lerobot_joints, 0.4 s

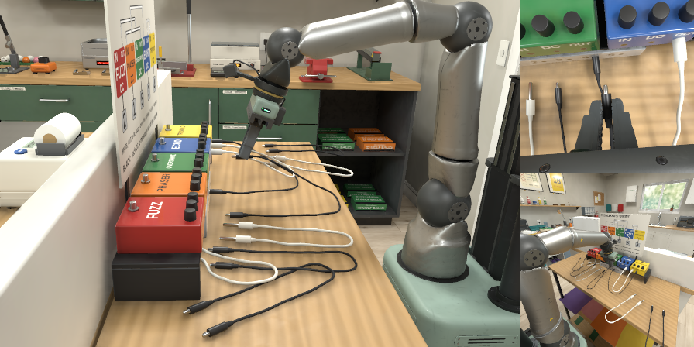R joints -11 -2 -7 106 -2 57 5, 496 20 111, 34 0 -94, -1 -100 0, 10. Torso joints 335. Camera 536 941 409, -7 -93 -35, -100 7 3
{"j1.pos": -10.6, "j2.pos": -2.4, "j3.pos": -7.1, "j4.pos": 105.6, "j5.pos": -2.0, "j6.pos": 57.0, "j7.pos": 4.5, "grip.pos": 9, "t1.pos": 334.8}

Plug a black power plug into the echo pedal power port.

{"j1.pos": -6.3, "j2.pos": 2.7, "j3.pos": -11.5, "j4.pos": 102.2, "j5.pos": 2.6, "j6.pos": 55.2, "j7.pos": -6.2, "grip.pos": 0, "t1.pos": 334.8}
